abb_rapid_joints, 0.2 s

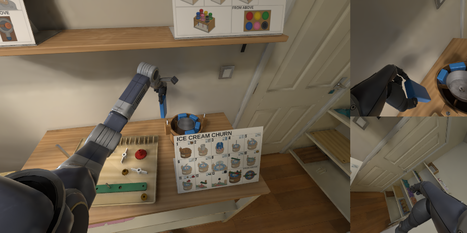R joints 105 84 -58 139 58 -85 42, 358 -401 1279, 26 -33 -91, 89 -29 36, 96, tips 15 -12 123, 21 106 124, 4 106 125, -13 107 122, -28 104 102. L joints 25 65 -39 59 29 -77 14, 697 260 1133, 0 0 -100, -100 -6 0, 32, tips 15 -14 124, 16 -77 126, 6 -45 62, -10 -42 56, -22 -42 50. Torso joints 732. Base. Camera 114 22 1597, 69 20 -69, 28 -96 0
T_ROB_R: MoveAbsJ [105.2,83.7,-58.0,139.1,58.1,-85.3,42.4], vmax, fine, tool0;
T_ROB_R: g_MoveTo 96.0;
T_ROB_R: Set_thumb [14.9,-12.0,123.1];
T_ROB_R: Set_index [21.1,105.6,124.2];
T_ROB_R: Set_middle [3.9,106.3,125.3];
T_ROB_R: Set_ring [-12.5,106.7,121.6];
T_ROB_R: Set_little [-28.1,104.4,102.2];
T_ROB_L: MoveAbsJ [24.8,65.3,-39.4,58.8,29.4,-76.8,14.0], vmax, fine, tool0;
T_ROB_L: g_MoveTo 31.9;
T_ROB_L: Set_thumb [15.1,-14.4,124.5];
T_ROB_L: Set_index [15.8,-77.4,125.6];
T_ROB_L: Set_middle [6.2,-45.1,62.4];
T_ROB_L: Set_ring [-10.0,-42.5,55.7];
T_ROB_L: Set_little [-22.0,-41.9,50.4];
Set_torso [731.6];
Set_base [0.0,0.0,0.0];

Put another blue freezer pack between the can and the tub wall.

T_ROB_R: MoveAbsJ [105.4,83.6,-58.0,139.2,58.1,-85.3,42.4], vmax, fine, tool0;
T_ROB_L: MoveAbsJ [20.9,65.7,-40.1,60.6,28.6,-78.7,17.2], vmax, fine, tool0;
T_ROB_L: g_MoveTo 16.8;
T_ROB_L: Set_thumb [17.1,-37.7,120.4];
T_ROB_L: Set_index [17.8,-54.6,120.6];
T_ROB_L: Set_middle [6.2,-45.2,62.3];
T_ROB_L: Set_ring [-10.5,-42.0,56.4];
T_ROB_L: Set_little [-21.6,-41.9,50.3];
